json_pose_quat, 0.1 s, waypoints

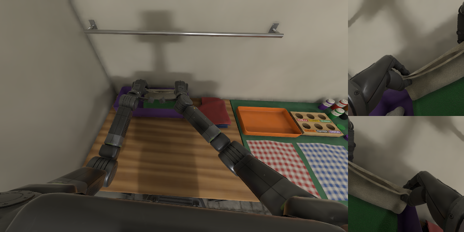R 662 42 911, 62 13 -78, 78 2 62, 2, tips 15 34 125, 22 51 126, 2 50 126, -13 47 121, -28 88 110. L 655 229 912, 63 -8 -78, -78 -3 -63, 3, tips 16 -32 125, 22 -49 125, 9 -50 126, -12 -47 122, -27 -88 110. Base. Head 5 52. Camera 75 8 1417, 60 5 -80, 9 -100 0
{"right": {"position": [0.662, 0.042, 0.911], "rotation": [0.192, 0.643, 0.689, 0.274], "gripper": 0.002, "thumb": [0.015, 0.034, 0.125], "index": [0.022, 0.051, 0.126], "middle": [0.002, 0.050, 0.126], "ring": [-0.013, 0.047, 0.121], "little": [-0.028, 0.088, 0.110]}, "left": {"position": [0.655, 0.229, 0.912], "rotation": [0.204, -0.666, 0.666, -0.266], "gripper": 0.003, "thumb": [0.016, -0.032, 0.125], "index": [0.022, -0.049, 0.125], "middle": [0.009, -0.050, 0.126], "ring": [-0.012, -0.047, 0.122], "little": [-0.027, -0.088, 0.110]}, "base": [0.000, 0.000, 0.000], "head": [0.087, 0.906]}

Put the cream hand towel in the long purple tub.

{"right": {"position": [0.651, 0.043, 0.895], "rotation": [0.144, 0.660, 0.702, 0.225], "gripper": 0.000, "thumb": [0.019, 0.072, 0.107], "index": [0.018, 0.030, 0.115], "middle": [0.005, 0.038, 0.120], "little": [-0.027, 0.088, 0.110]}, "left": {"position": [0.645, 0.230, 0.896], "rotation": [0.156, -0.684, 0.678, -0.219], "gripper": 0.000, "thumb": [0.020, -0.071, 0.106], "index": [0.018, -0.028, 0.116], "middle": [0.005, -0.038, 0.120], "ring": [-0.012, -0.048, 0.122], "little": [-0.027, -0.089, 0.110]}, "head": [0.095, 0.889]}
